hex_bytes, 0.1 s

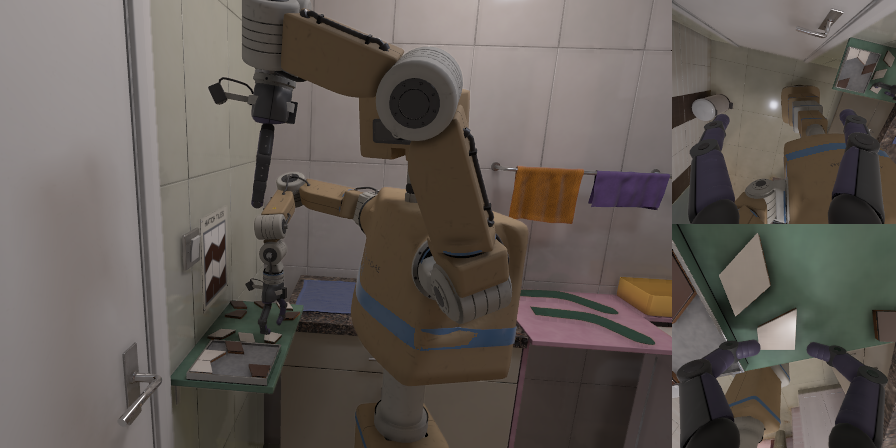R -160 575 1116, 1 100 -1, 36 1 93, 50, tips 0 -34 132, 0 33 133. L -111 91 610, -15 99 -3, -17 0 99, 126, tips 0 75 146, 0 -74 147. Base. Camera 604, 1 22 98, 100 -4 0

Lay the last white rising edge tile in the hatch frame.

80080180A8007DF7DD993800800800800800800800800800800800800000800800800800800800800800800
